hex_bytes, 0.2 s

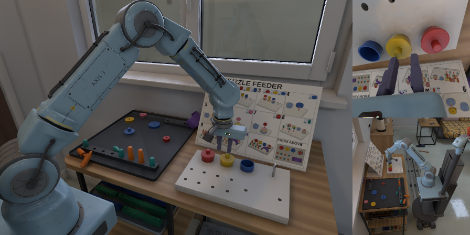R 142 443 665, 1 100 1, -90 0 43, 23. Base. Camera 532, -1 44 90, 100 3 0

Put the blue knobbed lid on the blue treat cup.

7A99E77C7800800800AD4800800800
